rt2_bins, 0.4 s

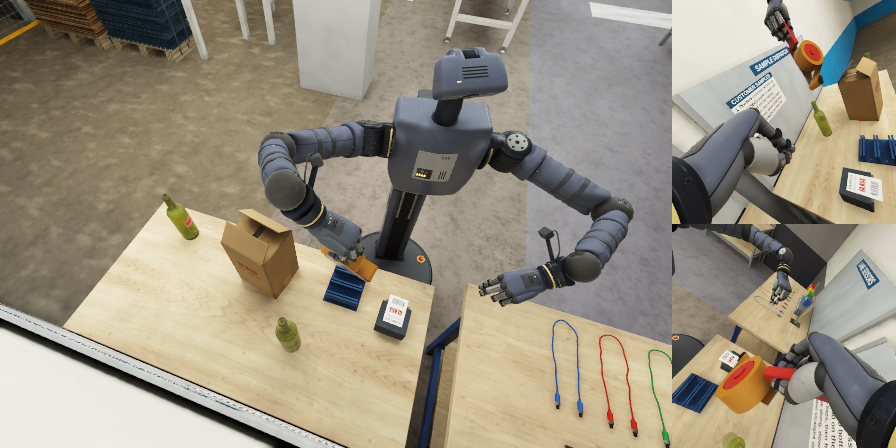R 524 -256 684, -8 2 -100, 22 98 0, 15, tips 18 31 124, 18 63 125, 5 60 124, -13 54 118, -21 32 94. L 511 128 516, 1 -45 -89, -40 82 -41, 0, tips 13 -40 123, 23 -46 124, 6 -50 125, -10 -41 61, -22 -40 55. Base. Camera 880 -235 1320, -55 -6 -84, -12 99 1

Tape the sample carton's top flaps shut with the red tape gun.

0 128 128 128 128 128 128 253 128 128 128 128 128 128 128 128 128 128 128 128 128 128 128 128 128 128 128 128 128 255 128 128 128 128 128 128 128 128 128 128 128 128 128 128 128 128 128 84
